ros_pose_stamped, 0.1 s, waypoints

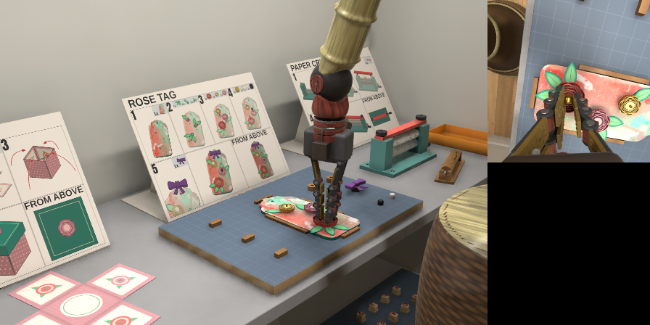R 476 -26 61, 0 0 -100, 95 30 0, 12. Camera -247 859 582, 70 -63 -34, -67 -74 -1
pose: {position: {x: 0.4758, y: -0.0262, z: 0.0609}, orientation: {x: -0.591, y: -0.807, z: -0.001, w: 0.000}}
gripper: {position: 0.0115}

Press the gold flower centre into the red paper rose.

pose: {position: {x: 0.4763, y: -0.0264, z: 0.0606}, orientation: {x: -0.596, y: -0.803, z: -0.002, w: 0.001}}
gripper: {position: 0.0207}
